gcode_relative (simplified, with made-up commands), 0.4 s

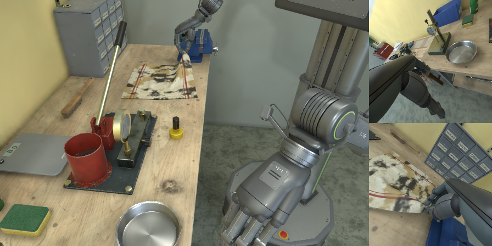R 243 -552 93, 2 -1 -100, 74 -67 2, 0, tips 20 49 148, 28 66 147, 7 64 150, -12 51 67, -26 50 60. L 728 265 140, 0 0 -100, -100 0 0, 114, tips 18 13 147, 25 -124 148, 5 -124 149, -15 -125 145, -33 -123 122. Camera 1015 423 619, -49 -62 -61, -78 62 0

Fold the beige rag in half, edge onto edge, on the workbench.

T1 G91 G1 X48.7 Y-51.3 Z27.1 A0.0 B0.7 C0.5 S0.0
T2 G91 G1 X0.3 Y-0.5 Z-0.1
